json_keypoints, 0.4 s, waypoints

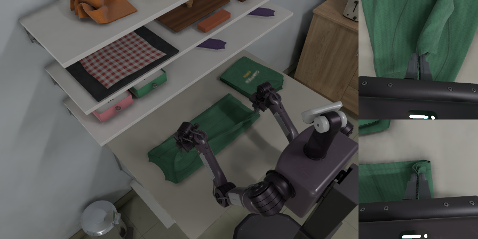R 523 -340 52, 11 0 -99, -99 2 -11, 3. L 612 161 89, 17 -1 -98, -98 2 -17, 3. Base. Camera -103 713 1495, 49 -37 -79, -67 -74 -6
{"right": {"points": [510.1, -339.6, 171.5, 534.5, -339.9, 53.4, 511.8, -339.5, 50.9]}, "left": {"points": [591.5, 162.0, 206.9, 601.1, 161.4, 86.7, 623.8, 161.0, 90.8]}, "base": [0.0, 0.0, 0.000]}

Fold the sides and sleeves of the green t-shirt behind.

{"right": {"points": [514.4, -339.8, 157.9, 531.2, -339.7, 38.7, 511.3, -339.4, 37.5]}, "left": {"points": [616.7, 160.8, 173.5, 616.8, 160.5, 53.1, 637.1, 160.1, 54.9]}}
